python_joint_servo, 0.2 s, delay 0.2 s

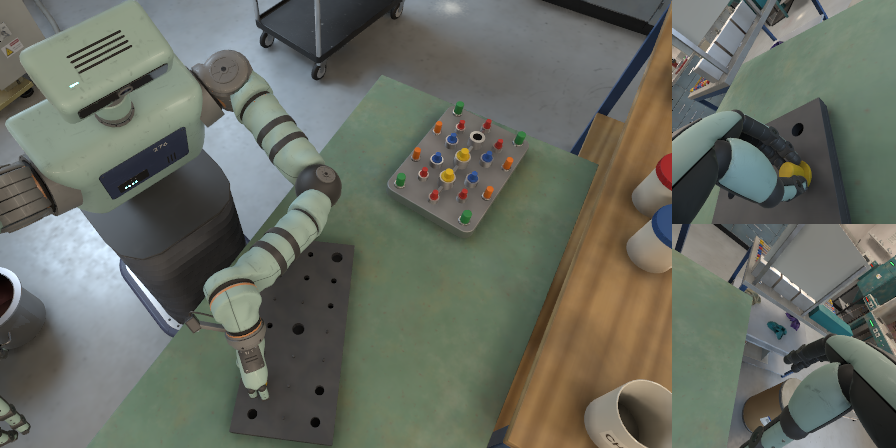R joints 154 95 -91 103 -124 117 -169, 508 -325 334, 0 0 -100, 98 -21 0, 81, tips 13 -10 103, 18 89 104, 3 90 105. L joints 97 21 -56 81 76 -98 83, 616 -97 36, -1 0 -100, -93 36 1, 11, tips 13 -26 104, 20 -48 105, 5 -51 105. Torso joints 102. Base. Camera 845 -125 908, -37 35 -86, 68 74 1
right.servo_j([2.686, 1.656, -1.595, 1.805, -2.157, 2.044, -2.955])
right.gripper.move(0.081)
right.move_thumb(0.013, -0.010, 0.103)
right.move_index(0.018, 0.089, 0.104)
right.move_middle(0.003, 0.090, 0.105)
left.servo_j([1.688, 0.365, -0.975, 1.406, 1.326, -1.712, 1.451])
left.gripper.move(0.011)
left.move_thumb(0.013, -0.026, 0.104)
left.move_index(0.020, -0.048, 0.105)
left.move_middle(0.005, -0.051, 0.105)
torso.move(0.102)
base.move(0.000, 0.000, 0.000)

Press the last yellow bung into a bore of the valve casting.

left.servo_j([1.686, 0.370, -0.974, 1.414, 1.328, -1.715, 1.453])
left.gripper.move(0.000)
left.move_thumb(0.014, -0.035, 0.101)
left.move_index(0.019, -0.044, 0.104)
left.move_middle(0.005, -0.046, 0.103)
